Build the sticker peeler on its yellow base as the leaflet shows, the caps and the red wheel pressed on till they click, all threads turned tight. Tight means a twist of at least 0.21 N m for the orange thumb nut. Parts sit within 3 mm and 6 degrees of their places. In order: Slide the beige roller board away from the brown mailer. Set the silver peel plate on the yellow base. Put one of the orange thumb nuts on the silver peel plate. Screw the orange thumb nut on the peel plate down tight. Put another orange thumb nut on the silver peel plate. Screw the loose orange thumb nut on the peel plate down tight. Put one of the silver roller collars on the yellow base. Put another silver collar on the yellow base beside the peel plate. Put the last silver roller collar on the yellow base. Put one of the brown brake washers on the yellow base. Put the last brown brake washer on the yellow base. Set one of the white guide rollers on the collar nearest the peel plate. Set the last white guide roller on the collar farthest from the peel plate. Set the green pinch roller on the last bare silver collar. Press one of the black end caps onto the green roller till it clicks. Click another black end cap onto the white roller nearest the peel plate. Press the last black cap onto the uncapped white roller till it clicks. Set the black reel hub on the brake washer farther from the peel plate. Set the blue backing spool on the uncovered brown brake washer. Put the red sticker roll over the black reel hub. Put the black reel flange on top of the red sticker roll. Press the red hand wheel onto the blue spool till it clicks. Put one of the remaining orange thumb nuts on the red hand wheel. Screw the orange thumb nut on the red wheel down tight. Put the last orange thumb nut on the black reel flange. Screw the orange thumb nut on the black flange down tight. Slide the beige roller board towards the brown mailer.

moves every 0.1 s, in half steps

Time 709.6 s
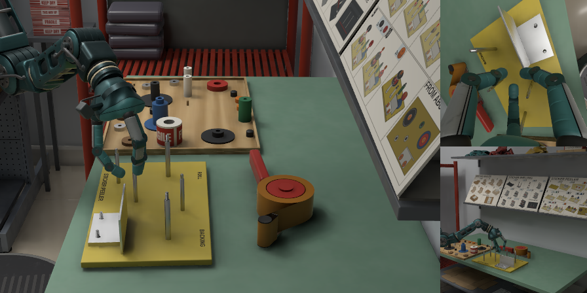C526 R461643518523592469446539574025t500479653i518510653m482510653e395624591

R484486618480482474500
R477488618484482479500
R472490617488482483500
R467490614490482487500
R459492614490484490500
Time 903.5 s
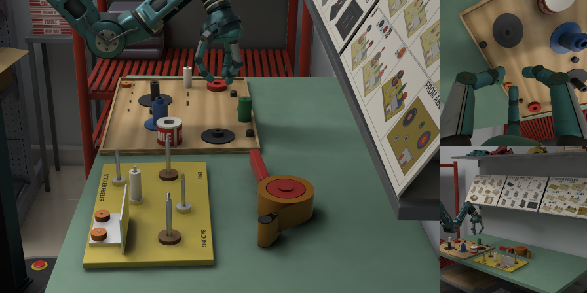C526 R502639624500600500435500576034t500475652i522513652m478512652e435615626

R485506614503490500500
R479506612501490498500
R470508610500490500500
R466510609500490500500
R462512608502490501500
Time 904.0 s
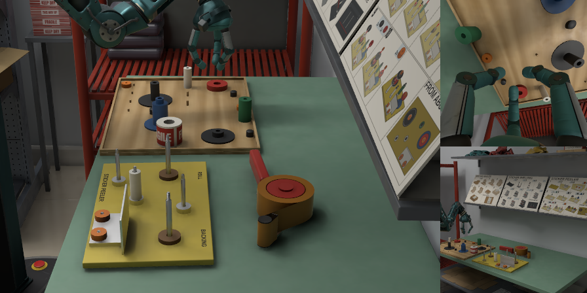C526 R497641653500600500428500570034t500475652i522513652m478512652e432613639

R457514604502492501500
R451516602502492501500
R446520598501490498500
R447524591501490498500
R455530569
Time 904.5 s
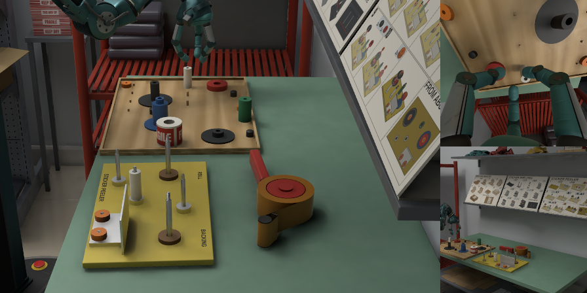C526 R485645680500600500423501563034t500475652i522513652m478512652e425612650

R469530544502496501500
R485522521
hold
hold
hold
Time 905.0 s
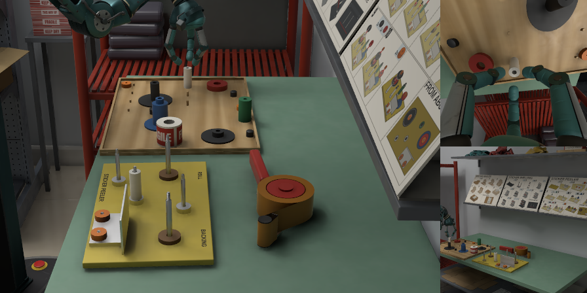C526 R480650688500600500421500561034t500475652i522513652m478512652e423612652

R498518499
R498534499
R498540499
R500532500
R498520499
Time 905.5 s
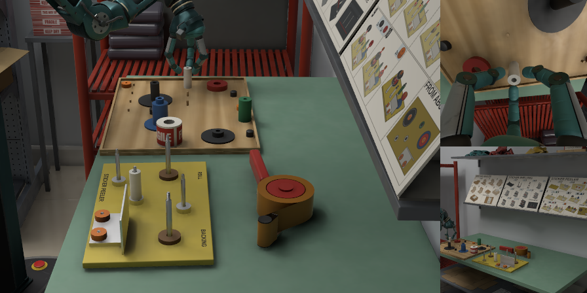C526 R479656688500600500421500561034t500475652i522513652m478512652e422613651

R500508500
hold
hold
Rt500502500i498499500m502499500
Rt500504500i496498500m504498500
hold
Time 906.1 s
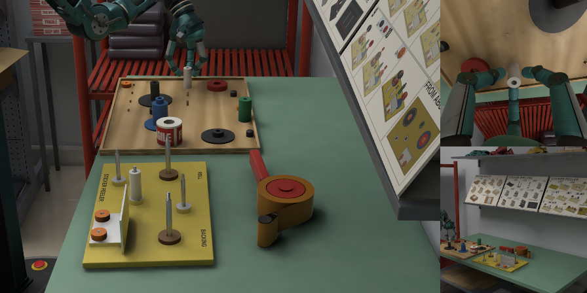C526 R479658688500600500421500561030t500477652i520512652m480512652e421613651

Rt500504500i496498500m504498500
Rt500504500i496498500m504498500
Ri496498500m504498500
Rt500504500i496498500m504498500
Rt500502501i499500500m504497500
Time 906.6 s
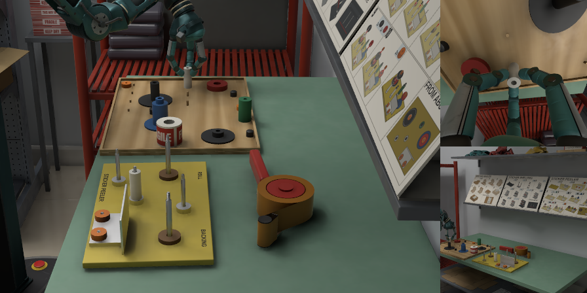C526 R479658688500600500421500561019t500483652i516509653m485509653e421613651

Rt500502499i496498498m504498498
Rt500506497i491495495m509495495
R498496499t500507496i490494494m509495494
R500472497i491494495
R505446491
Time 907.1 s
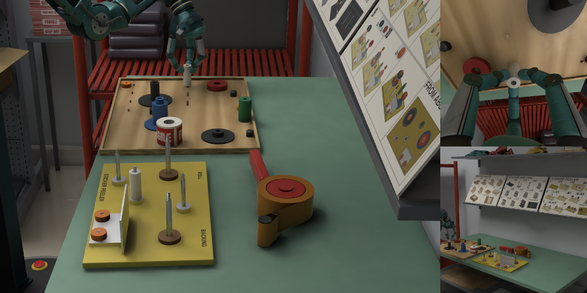C526 R479654688500600500421500561017t500483652i515509652m486508652e422613651

R519430467500502500500t500506497
R533432437500506500500
R540444412500508500500
R542456400499508502500t500507497i490494495m510494495
R537468397499508502500t500508496i489493494m511494494
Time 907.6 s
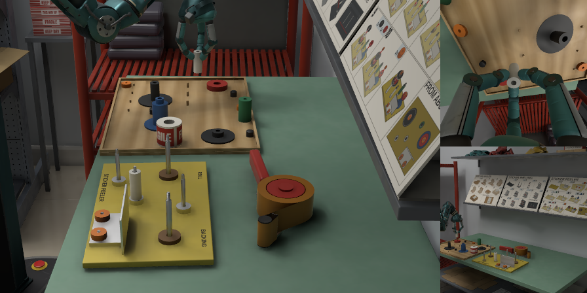C526 R488640669500600500424500565017t500483652i515509652m486508652e427613646

R533472393500508500500t500509496i488493494m512493494
R527478391498508499500
R522480387498508499500
R516484385499508502500i488492494
R511486385499508502500
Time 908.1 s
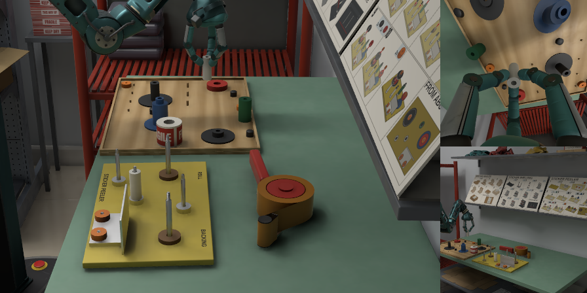C526 R494635640500600501429499571016t500484652i515508652m486508652e432615633

R504486387500508500500
R498486385498510499500
R491490384498510499500
R485492385499510502500
R478492387500510500500
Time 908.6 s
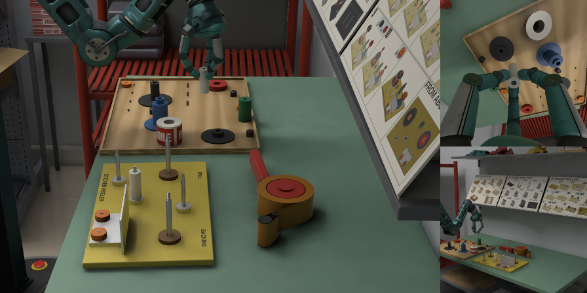C526 R492632613500600501435499576016t500484652i515508652m486508652e432618619

R473492391500510500500
R466494390497508500500
R460494390497508500500
R453496395499510502500
R448496399500510500500
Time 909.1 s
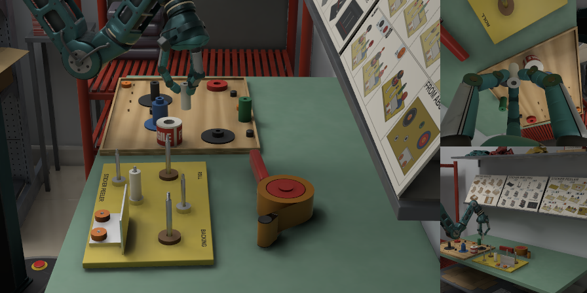C526 R483630585500600500441500581016t500484652i515508652m486508652e427621606

R441498401500510500500
R434500403500510500500
R428500408499510502500
R423502414497510500500
R419504422497510500500
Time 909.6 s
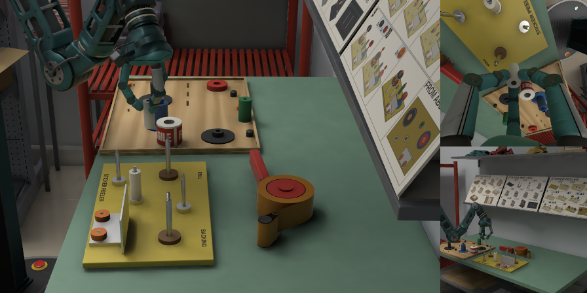C526 R465630561500600501449500586016t500484652i515508652m486508652e419623595

R419506429500510500500
R432510445500508500500
R449512461499506502500
R472508480
hold
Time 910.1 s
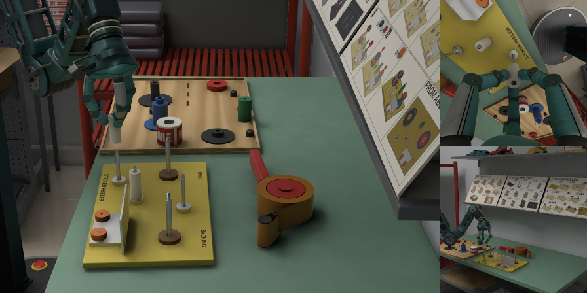C526 R450633548500600500454500589016t500484652i515508652m486508652e410626591

hold
hold
R500514500i488492493
R501530498
R502548501
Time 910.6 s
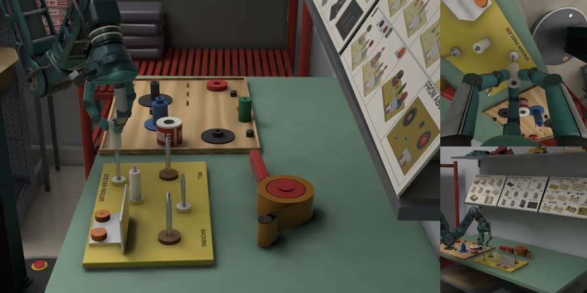C526 R450635548500600500454500589016t500484652i515508652m486508652e408626593

R502560501
R502568501
R500568500i488492494
R499556502i488492494
R500540500i488492494
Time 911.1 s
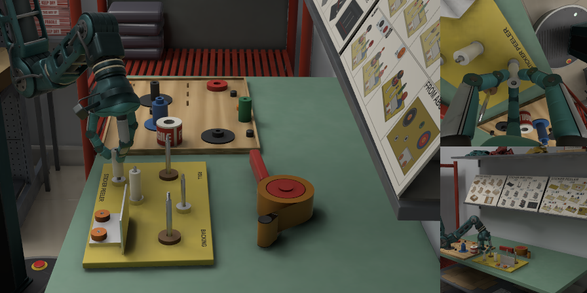C526 R450652548500600500454500589016t500484652i515508652m486508652e400630600

R500520500i488492493
Ri488491493
Ri488492493
Ri488492493
Rt500507497i491494495m509494496
Rt500502499i497498499m503498499
Rt500499500i501500500m499500500
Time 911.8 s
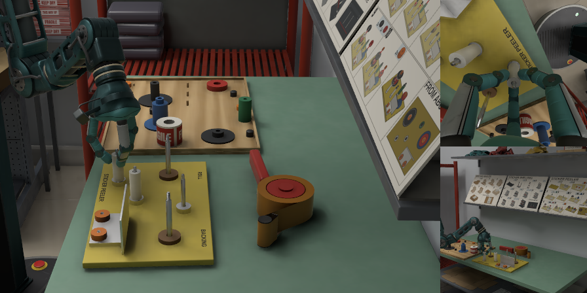C526 R450654548500600500454500589017t500483652i515509652m486508652e399630601

R500502500t500499500i501501500
Rt500498500i501501500m499501500
Rt500498500i502501500m498501500
Rt500494500i505503500m494503500
Rt500490500i509505500m490506500
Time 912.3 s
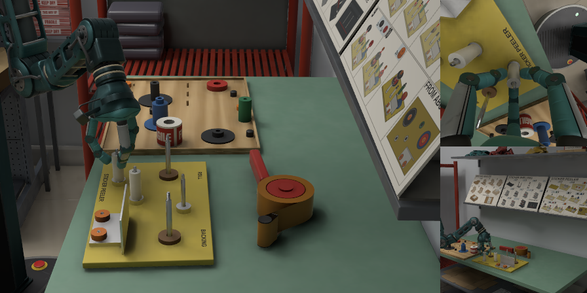C526 R450654548500600500454500589025t500479652i518510652m483510652e399630601

Ri508505500
Rt500494500
hold
hold
R500494500
R500472500
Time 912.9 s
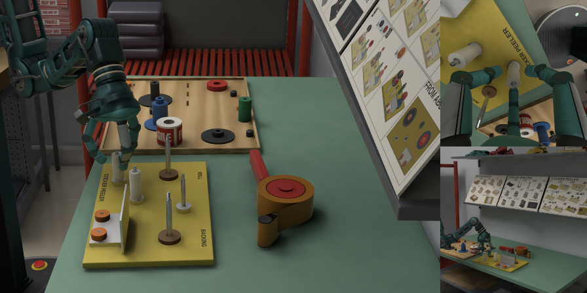C526 R450654548500600500454500589044t500470652i526515652m474515652e399630601

R504446501
R518430507
R537430515
R564450529
R588474543
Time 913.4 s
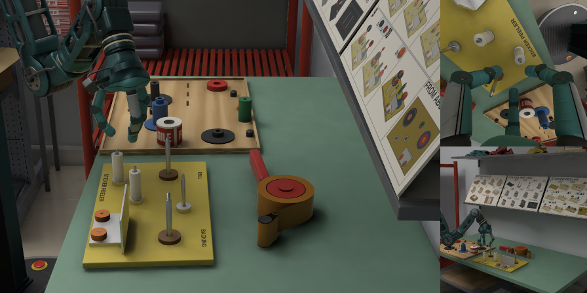C526 R455640550500600500454501589044t500470652i526515652m474515652e410626595

R600490555
R597496561
R590500567
R586500572
R582500577
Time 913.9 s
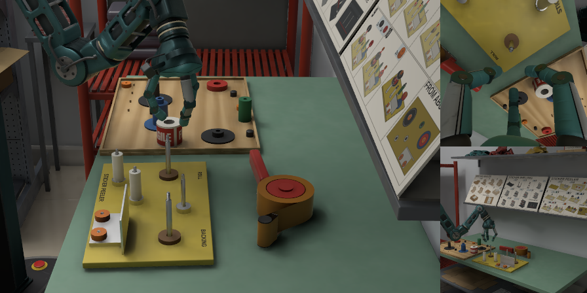C526 R482638567499600500454500589044t500470652i526515652m474515652e425621599

R580502580
R573504585
R569506589
R562506592
R558508596
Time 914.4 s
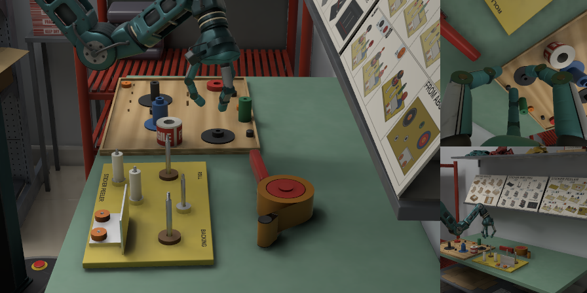C526 R500639589499600500454500589044t500470652i526515652m474515652e436615609

R553510600
R549512601
R543514602
R537516604
R532522603
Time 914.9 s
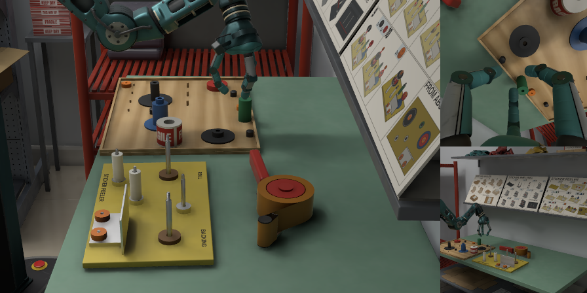C526 R512642615499600500454500589044t500470652i526515652m474515652e444608621

R526528598
R518534576
R509534549
R504524521
hold
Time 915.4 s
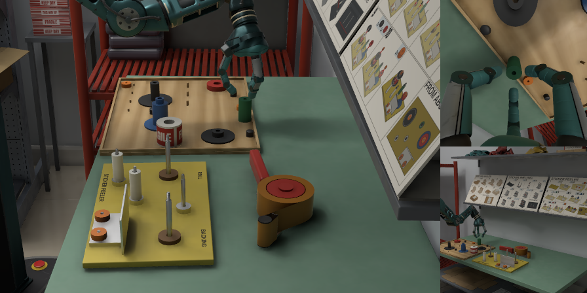C526 R517650632500600500454500589044t500470652i526515652m474515652e446604630

hold
hold
hold
R500518500
R502534501
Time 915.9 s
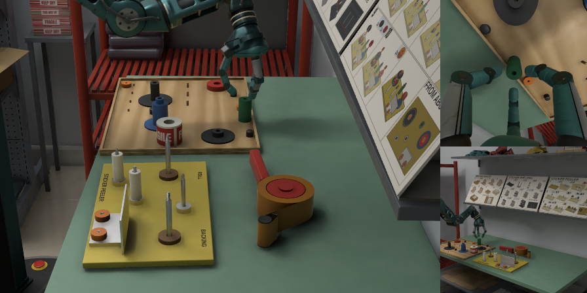C526 R517651632500600500454500589044t500470652i526515652m474515652e446604630

R499540502
R499532502
R500522500
hold
hold
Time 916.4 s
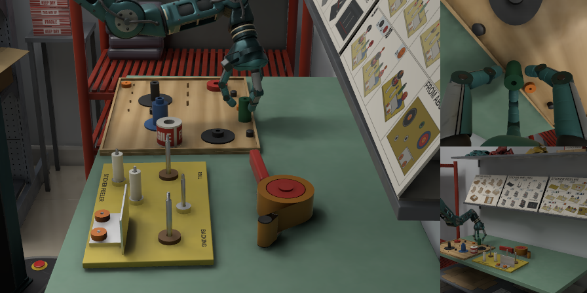C526 R517658632500600500454500589044t500470652i526515652m474515652e446605630

hold
Rt500504501i496498500m504497500
hold
Rt500504500i496498500m504497500
Rt500506500i496498500m504497500
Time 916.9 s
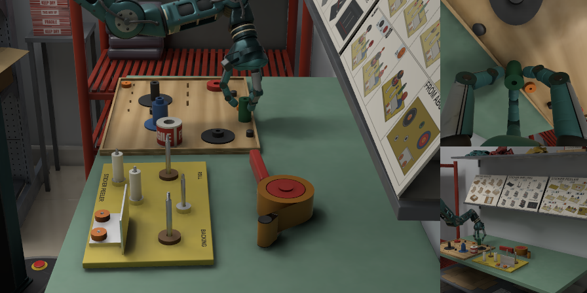C526 R517658632500600500454500589035t500474653i522513652m478513652e446605629

Ri496498500m504497500
Rt500505500i496498500m504497500
Ri498499500m505497500
Rt500504498i496498498m504498498
Rt500508496i491495495m509495495
Rt500511495i486492493m514492492
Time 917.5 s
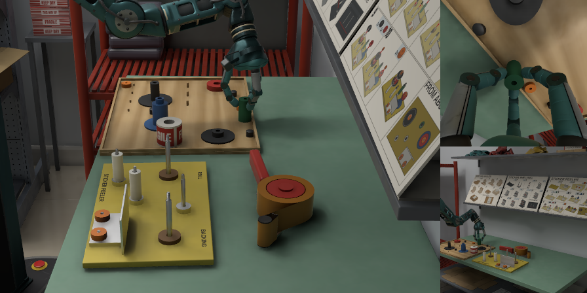C526 R517658632500600500454500589027t500479652i520511652m481511653e446605629

R500486497
R499458494
R503436477
R506426448
R507432421
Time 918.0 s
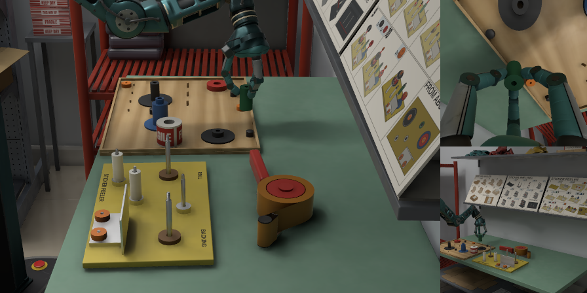C526 R517647627500600500454500589026t500479652i519511652m482510652e447604627

R507444403
R504458393
R501466390
R496472391
R490476389
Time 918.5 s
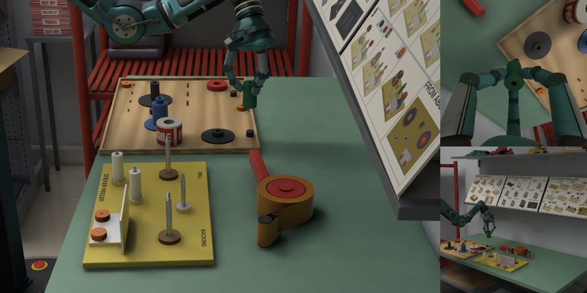C526 R518636601500600500454500589026t500479652i519511652m482510652e449604614

R484480389
R480482388
R476486390
R470488391
R466490393
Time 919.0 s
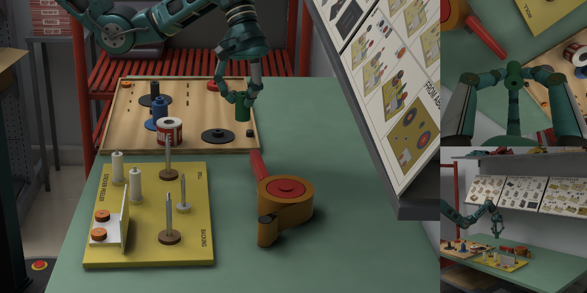C526 R513632575500600500454500589026t500479652i519511652m482510652e447605600

R460492393
R456494395
R452496397
R447496400
R443498402
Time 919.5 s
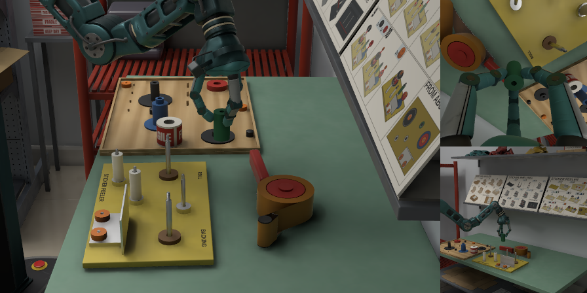C526 R501631545500600500454500589026t500479652i519511652m482510652e441606586

R439502407
R436506410
R442508422
R453512441
R469512465
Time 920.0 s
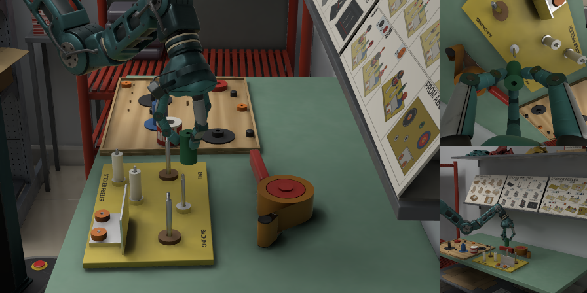C526 R486632525500600500454500589026t500479652i519511652m482510652e433607575

R486506486
R497500497
hold
R500500500
R500508500
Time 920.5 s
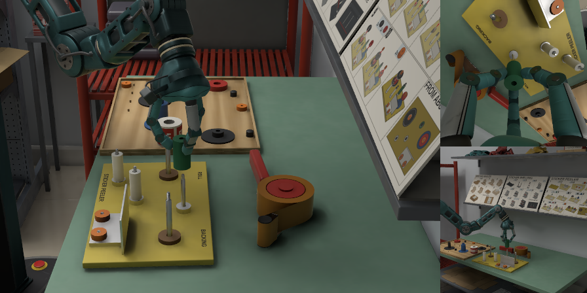C526 R484633523500600500454500589026t500479652i519511652m482510652e431608575

R501520498
R500536500
R502552501
R502564501
R500568500
